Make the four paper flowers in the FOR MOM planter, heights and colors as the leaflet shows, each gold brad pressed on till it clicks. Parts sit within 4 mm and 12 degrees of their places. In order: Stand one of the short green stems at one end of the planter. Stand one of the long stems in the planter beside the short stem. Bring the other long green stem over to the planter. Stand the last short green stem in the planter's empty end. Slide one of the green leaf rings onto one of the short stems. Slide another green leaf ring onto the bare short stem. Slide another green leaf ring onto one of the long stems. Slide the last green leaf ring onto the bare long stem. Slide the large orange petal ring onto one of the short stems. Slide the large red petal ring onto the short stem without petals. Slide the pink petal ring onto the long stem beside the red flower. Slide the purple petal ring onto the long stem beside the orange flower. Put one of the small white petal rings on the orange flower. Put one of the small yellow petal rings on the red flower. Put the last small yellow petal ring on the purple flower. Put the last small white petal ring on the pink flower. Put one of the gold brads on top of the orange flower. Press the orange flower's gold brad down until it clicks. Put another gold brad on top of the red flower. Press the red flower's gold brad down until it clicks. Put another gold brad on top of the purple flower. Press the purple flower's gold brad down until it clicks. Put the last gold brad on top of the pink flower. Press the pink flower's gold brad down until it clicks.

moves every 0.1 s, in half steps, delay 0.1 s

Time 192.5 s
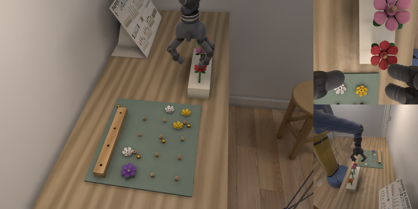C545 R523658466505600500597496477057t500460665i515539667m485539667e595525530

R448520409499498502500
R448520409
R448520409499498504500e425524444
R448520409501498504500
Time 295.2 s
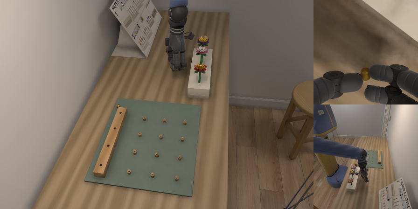C545 R509692506492600498535501406004t500484659i515513660m485510659e606551533

R500514492
hold
R501498498
hold
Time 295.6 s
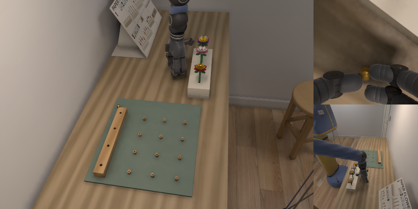C545 R509697504491600499535502406004t500484659i515513660m485510659e605554533

hold
hold
R501500496
R501504496
R501506498
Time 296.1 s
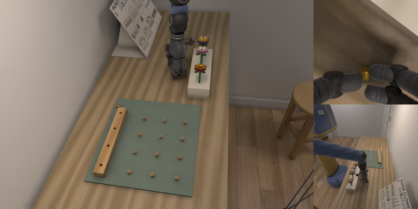C545 R509697504491600499535502406004t500484659i515513660m485510659e605554533

R501506498
R502504499
R502504499
R501506496
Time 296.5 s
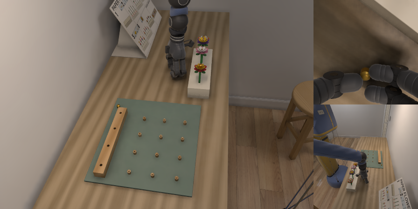C545 R509699504491600498535502406004t500484659i515513660m485510659e604555532

R501506496
R501496498i500497499
hold
hold
